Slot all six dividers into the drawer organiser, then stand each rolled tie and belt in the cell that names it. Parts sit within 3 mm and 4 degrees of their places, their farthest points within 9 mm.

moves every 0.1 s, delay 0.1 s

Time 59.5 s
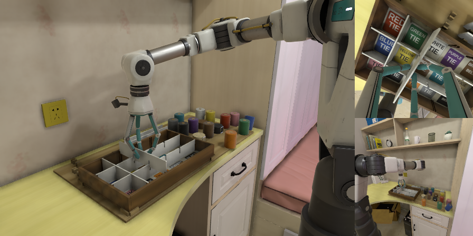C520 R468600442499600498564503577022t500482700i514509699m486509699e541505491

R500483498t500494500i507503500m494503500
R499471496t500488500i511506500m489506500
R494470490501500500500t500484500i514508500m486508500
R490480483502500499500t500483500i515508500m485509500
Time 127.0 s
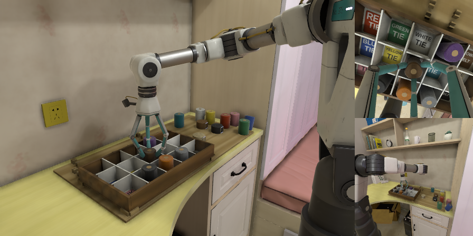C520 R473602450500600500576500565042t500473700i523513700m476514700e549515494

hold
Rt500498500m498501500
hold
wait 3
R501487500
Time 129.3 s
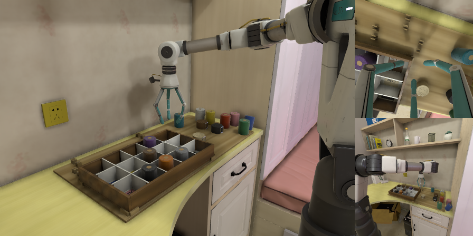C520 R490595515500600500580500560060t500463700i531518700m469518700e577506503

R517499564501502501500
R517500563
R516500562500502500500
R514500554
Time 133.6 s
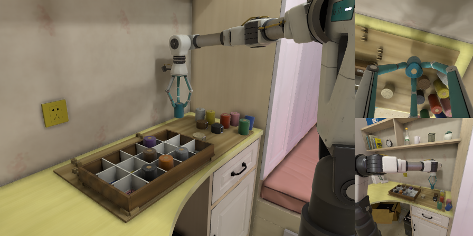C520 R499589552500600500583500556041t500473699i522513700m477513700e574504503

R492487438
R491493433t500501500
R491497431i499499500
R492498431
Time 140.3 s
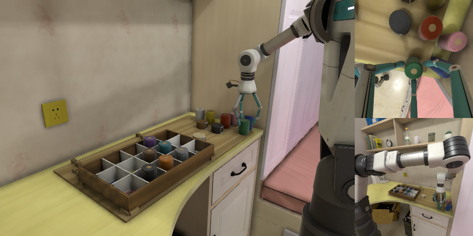C520 R576605533504600504582495557053t500467699i529516699m472517700e637480492

Rt500504500i494497499m506496499
Rt500502500i498499500m502499500
Rt500503499i496498499m504497499
Rt500504499i495497499m505497499
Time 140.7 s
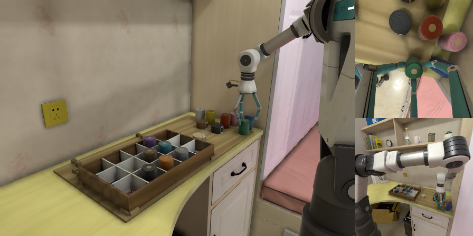C520 R576605533503600504582495557045t500471699i525514699m476514699e637480492

R500493498
R500482498
R500472498i498499500e511497493
R500466498m501499500
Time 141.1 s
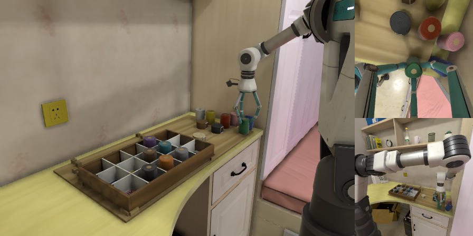C520 R576602533504600504582495557039t500473699i522513699m479512699e637479491

R500471498t500501500i499500500m501500500
R500481499i500500501
R500492499500500500500m501500500
R500497499t500500501
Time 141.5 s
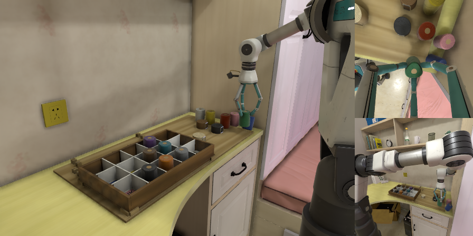C520 R576593533503600504582495557040t500473699i523513700m479513699e641477488

Ri499500499
Rt500501500m500499500
Rm501499500
Ri499499500
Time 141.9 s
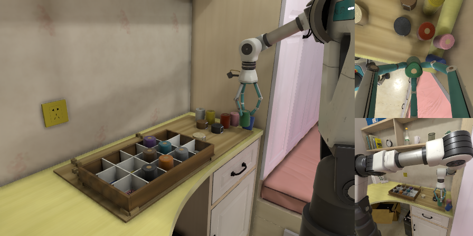C520 R576593533503600504582495557040t500473699i523513699m478513699e641477488

R499499499
hold
hold
hold
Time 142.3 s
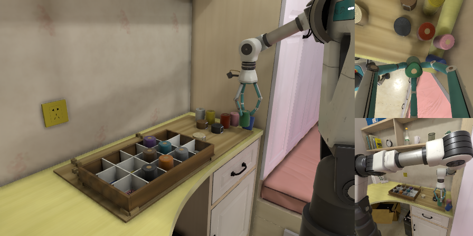C520 R576593533503600504582495557039t500473699i523513699m478513699e641477488

R500499499
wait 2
R499485498
R495471496
R483461487
R469462477
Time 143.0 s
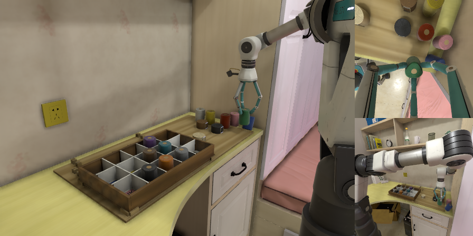C520 R575590533503600504582495557039t500473699i522513699m478513699e642476488

R455474468
R447486464e477514517
R443495462
R441498461
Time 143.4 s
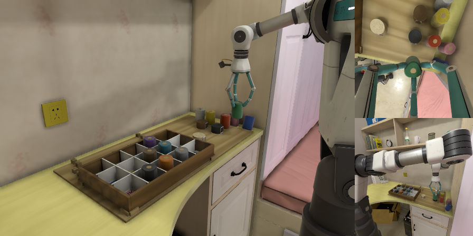C520 R563580524503600504582495557039t500473699i522513699m478513699e638476490

R442498460
R442499459
R443499460
R443499460
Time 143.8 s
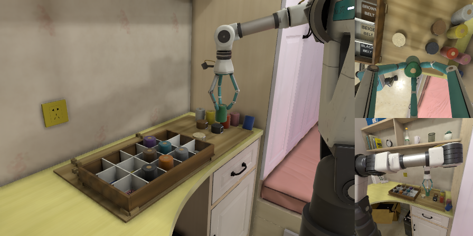C520 R543580511504600504582495557039t500473699i522513699m478513699e626484497

R442498460
R442498460
R443498460
R443498460
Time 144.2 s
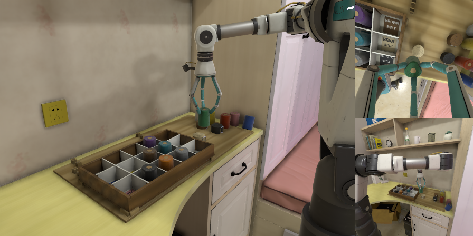C520 R523580498504600504582495557039t500473699i522513699m478513699e608493503

R443498460
R442498460e438521499
R443499460
R443498460
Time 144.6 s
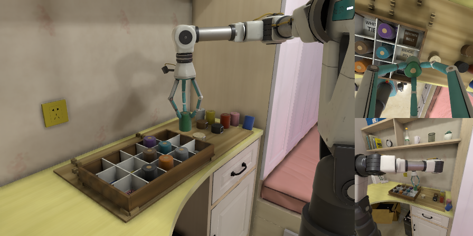C520 R503580485504600504582495557039t500473699i522513699m478513699e586502504

R443498460
R443498460
R443499460
R444499460
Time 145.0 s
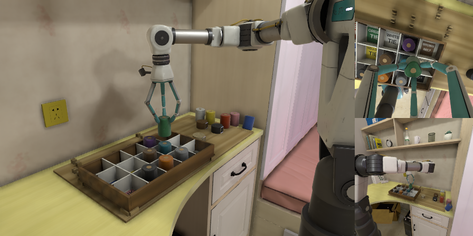C520 R483580472504600504582495557039t500473699i522513699m478513699e563507500

R443498460
R443498460
R443500460
R446505462
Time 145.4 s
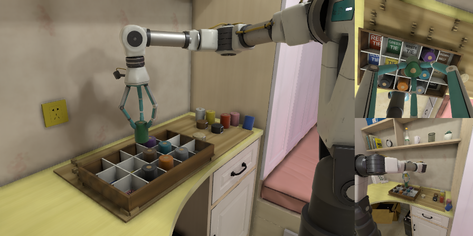C520 R463580458504600504582494557039t500473699i522513699m478513699e542511491

R458518469
R471531478
R485541489
R494544495
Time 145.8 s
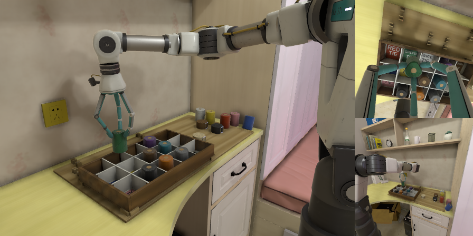C520 R447585448504600504582494557039t500473699i522513699m478513699e527513479

R499539498
R501531499
R501519499
R501511499
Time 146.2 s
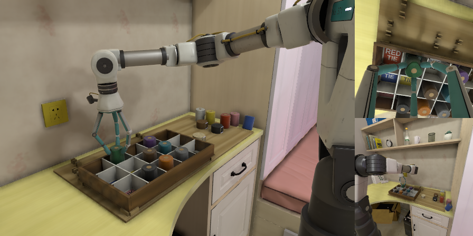C520 R446599447504600504582494557039t500473699i522513699m478513699e526519477

Rt500499500i502501500m498501500
Rt500495500i505503500m495503500
Rt500493500i507504500m493504500
Rm494503500
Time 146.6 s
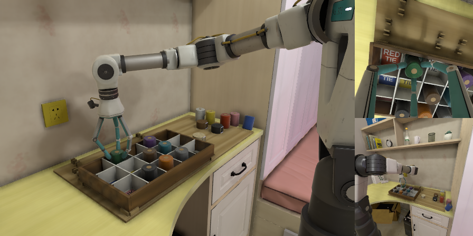C520 R446602447504600504582495557044t500472699i524514699m476514699e526520476

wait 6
R501498499
hold
hold
R502485500
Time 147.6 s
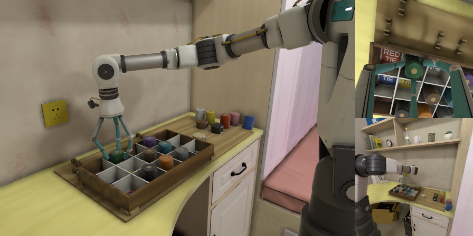C520 R446602447503600504582495557055t500466699i530517699m471517700e526520476

R504473503500501500500t500497500i502501500m498502500
R513469518500504500500
R524477534501507500500i502501500
R532487549501509500500
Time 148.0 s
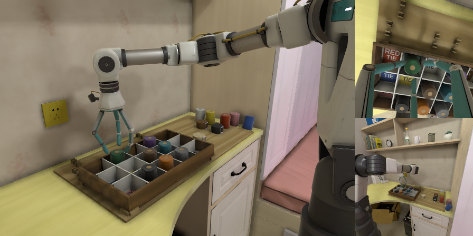C520 R447596448503600504583495556059t500464699i531518699m469518699e527518479

R537494556501510500500
R538498559501511500500
R539500559501511500500
R539500559501511500500
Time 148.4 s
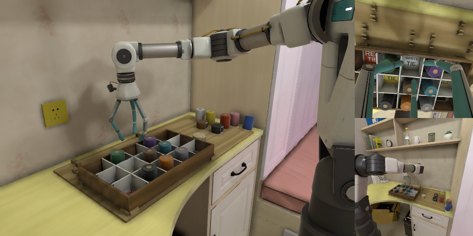C520 R458593466503600505589495546060t500463699i532518699m469518699e541515489

R539500559501511500500
R538499559501511500500
R539500559501512499500
R539500559501512499500
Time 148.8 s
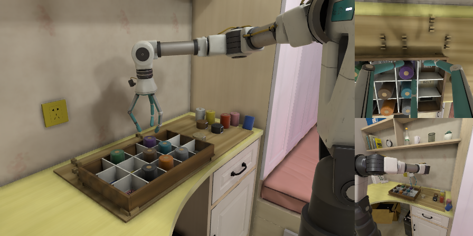C520 R471594487504600505594495534060t500463699i532518699m469518699e557513497

R539500559501511500500
R539500559501511500500
R539499560501511500500
R538499560501511500500
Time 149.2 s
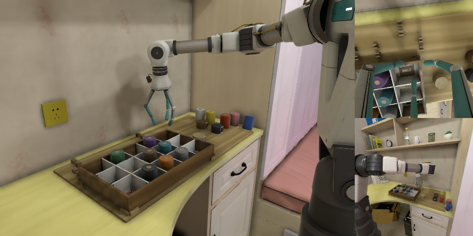C520 R485594508505600505598494521060t500463699i532518699m469518699e570510502

R538499559501511500500
R539499559501511499500
R539499559501511499500
R539500559502512499500
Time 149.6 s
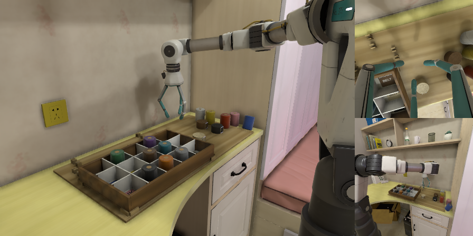C520 R497594529506600505600494507060t500463699i532518699m469518699e579507503

R538500559502511500500
R539499559502511500500
R539499559501511500500
R539499559501511500500
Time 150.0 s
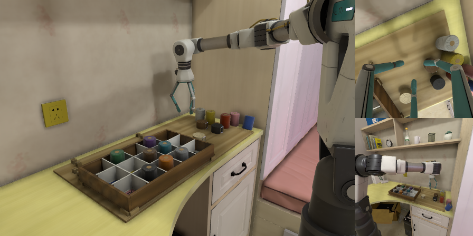C520 R510595549507600505600493494060t500463699i532518699m469518699e584506504

R538500558501511500500
R533499551502510499500
R527499541502508499500
R518498524
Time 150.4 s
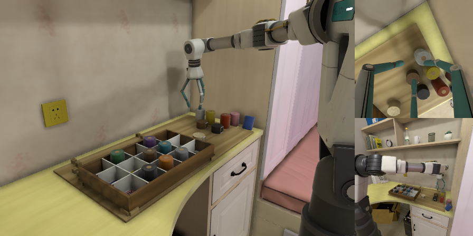C520 R523595570508600504598493481060t500463699i532518699m469518699e581507504

R510498510501502500500
R504498501501501500500
hold
hold
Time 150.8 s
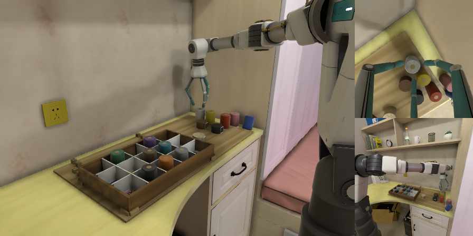C520 R528595577509600505597493477060t500463699i532518699m469518699e578507503

hold
R501507497
R501515497
R500523497
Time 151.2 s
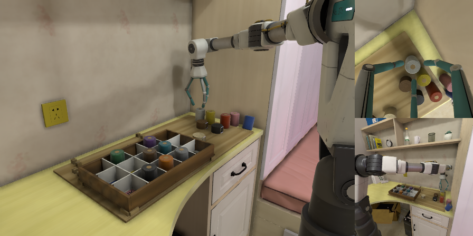C520 R527596577509599505597492476060t500463699i532518699m469518699e577507503

R500523497
R501516497
R501507497
hold
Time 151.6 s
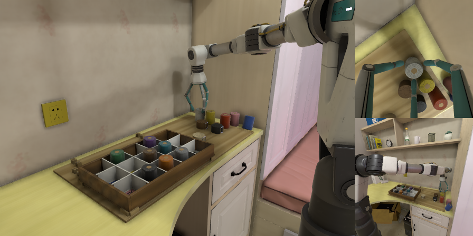C520 R527604576509599505597492476060t500463699i532518699m469518699e574511502

Rt500502500i498499500m502498500
Rt500505500i496498500m504497500
hold
Rt500505500i496498500m504498500
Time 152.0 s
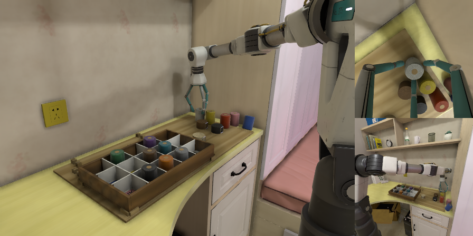C520 R527605576509599505597492476056t500466699i530517699m470517699e574511502

Rt500502500
Rt500504499i494497499m506497499
Rt500501500i498499500m502499500
Rt500504500i495497499m505497499
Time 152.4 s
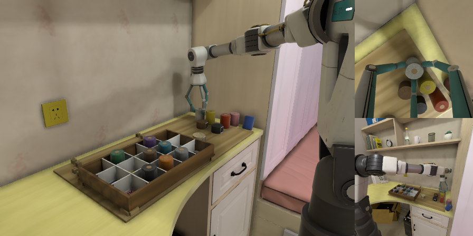C520 R527605576509599505597492476047t500470699i526515699m475515699e574511502

R501496497t500504500
R501487497i495497499m505497499
R501476497i497498500
R501467497i498499500m502499500
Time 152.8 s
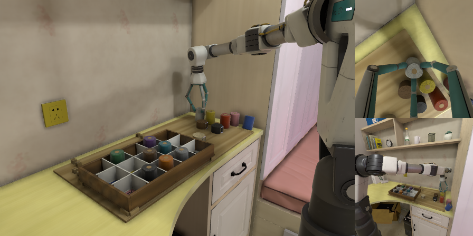C520 R527603576509599505597492476039t500474699i522513699m478513699e575511502

R501466497
R501475498i499500500
R501486498t500501500m501500500
hold
